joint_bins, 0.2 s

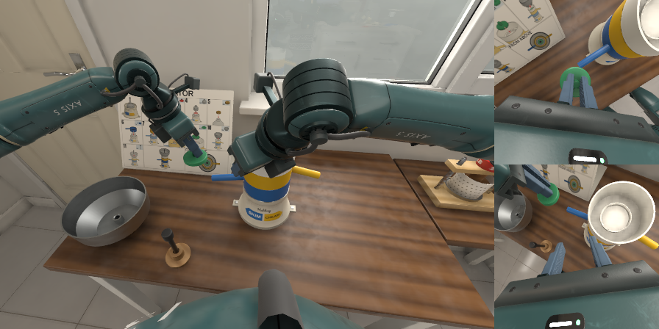R joints 92 22 -77 122 -111 83 60, 396 39 272, 43 36 -83, 64 -77 0, 46. L joints 82 52 -71 108 -94 84 10, 485 183 225, 24 -24 -94, -71 -70 0, 12. Torso joints 337. Base. Camera 112 10 532, 74 9 -67, 12 -99 0

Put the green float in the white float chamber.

121 106 119 129 114 123 134 107 143 106 133 120 135 143 141 0 128 128 128 128
